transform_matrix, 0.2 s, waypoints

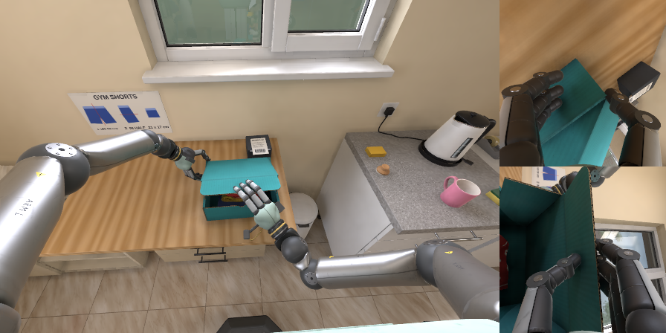R 516 -9 233, 76 59 28, -34 -1 94, 0, tips 0 -11 144, 23 14 149, 0 7 148, -23 2 144. L 742 163 85, 24 -51 -83, 76 -43 49, 59, tips 0 41 145, 23 -35 146, 0 -35 146, -23 -38 147. Base. Camera 133 -4 768, 66 -4 -75, -6 -100 0
right matrix: -0.558 -0.338 0.758 0.516 0.807 -0.012 0.590 -0.009 -0.190 0.941 0.280 0.233; gripper: 0.000; thumb: 0.000 -0.011 0.144; index: 0.023 0.014 0.149; middle: 0.000 0.007 0.148; ring: -0.023 0.002 0.144
left matrix: 0.605 0.760 0.236 0.742 0.742 -0.432 -0.512 0.163 -0.287 0.485 -0.826 0.085; gripper: 0.059; thumb: 0.000 0.041 0.145; index: 0.023 -0.035 0.146; middle: 0.000 -0.035 0.146; ring: -0.023 -0.038 0.147
base: 0.000 0.000 0.000

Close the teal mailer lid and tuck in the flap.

right matrix: -0.558 -0.347 0.754 0.517 0.805 -0.006 0.593 -0.009 -0.201 0.938 0.283 0.233; thumb: 0.000 -0.003 0.142; index: 0.023 -0.003 0.142; middle: 0.000 0.001 0.145
left matrix: 0.603 0.764 0.230 0.738 0.743 -0.433 -0.510 0.158 -0.290 0.479 -0.829 0.069; gripper: 0.063; thumb: 0.000 0.043 0.145; index: 0.023 -0.040 0.146; middle: 0.000 -0.040 0.147; ring: -0.023 -0.043 0.147
